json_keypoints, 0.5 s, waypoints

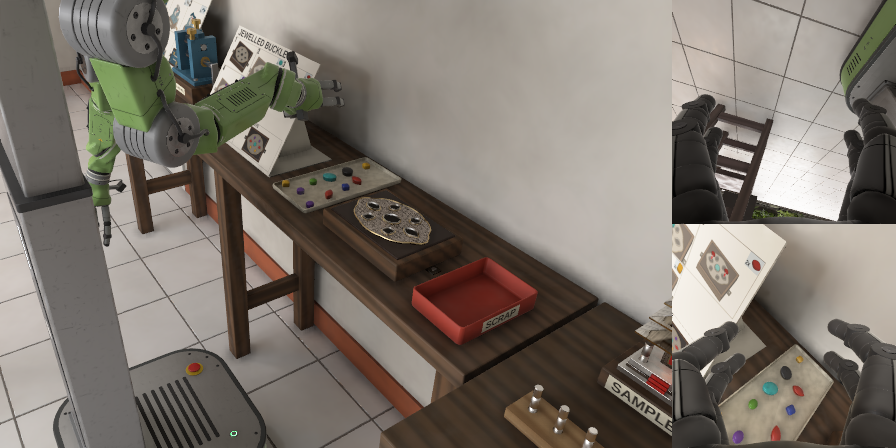R 485 55 989, 73 54 -42, 68 -65 33, 85, tips 18 -51 147, 18 50 147, -18 50 147, -18 -50 147. L -7 440 592, -34 8 -94, 24 -96 -17, 126, tips 18 74 147, 18 -74 147, -18 -74 147, -18 74 147. Base. Camera -211 -1054 1478, 48 70 -53, 84 -55 3
{"right": {"points": [398.1, -10.4, 1039.9, 449.3, 89.4, 972.1, 521.1, 20.5, 1006.7], "thumb": [18.4, -51.2, 147.0], "index": [18.4, 50.3, 146.8], "middle": [-18.4, 50.3, 146.8], "ring": [-18.4, -50.3, 146.8]}, "left": {"points": [34.3, 429.9, 704.2, 10.5, 369.8, 579.5, -24.4, 509.5, 604.4], "thumb": [18.4, 74.0, 146.6], "index": [18.4, -74.1, 146.5], "middle": [-18.4, -74.1, 146.5], "ring": [-18.4, 74.0, 146.6]}, "base": [0.0, 0.0, 0.000]}

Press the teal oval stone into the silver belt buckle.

{"right": {"points": [391.0, -33.0, 1035.3, 425.0, 59.2, 948.5, 496.3, -18.5, 958.4], "thumb": [18.4, -51.1, 147.0], "index": [18.4, 50.8, 146.8], "middle": [-18.4, 50.8, 146.8], "ring": [-18.4, -50.8, 146.8]}, "left": {"points": [34.2, 429.9, 704.4, 10.5, 369.8, 579.7, -24.4, 509.4, 604.5], "ring": [-18.4, 74.1, 146.5]}}
